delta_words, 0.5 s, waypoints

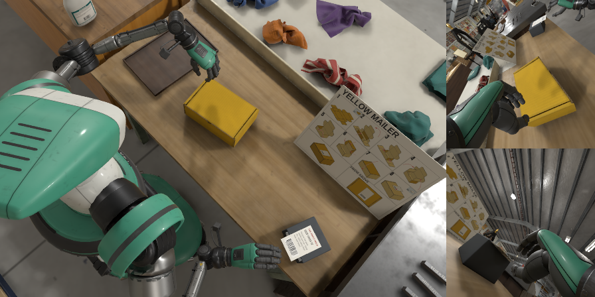R 223 1098 33, 94 32 -10, 34 -93 14, 30, tips 15 24 124, 21 69 125, 4 69 125, -12 70 122, -27 72 109. L -17 1024 645, 1 100 0, -87 1 49, 23, tips 15 -28 124, 21 -66 125, 4 -66 126, -12 -67 122, -27 -69 110. Base. Camera 1183, 5 94 34, 100 -5 0

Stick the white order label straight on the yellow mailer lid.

R right 43 down 4 away 19 close 9t500505500i500496500m500495500r500495500l499495500 L right 1 away 1 open 1t500500500i500500500m500500500r500500500l500500500 B500500500
